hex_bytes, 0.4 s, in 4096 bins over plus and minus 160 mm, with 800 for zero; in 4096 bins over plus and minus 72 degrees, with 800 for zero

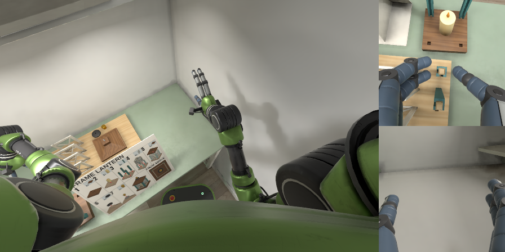R 33 532 444, -38 8 92, -3 -100 7, 126, tips 0 -75 146, 12 74 147, -12 74 147. L -710 769 101, 32 83 -46, -82 0 -57, 31, tips 0 24 145, 12 -23 147, -12 -23 147. Base. Head -8 64. Camera 977, 0 90 44, 100 0 0

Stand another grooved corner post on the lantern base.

8008008008008008000008008008008008008008008008006E180D99A800800800C17800800800800800800800800800800800800800800
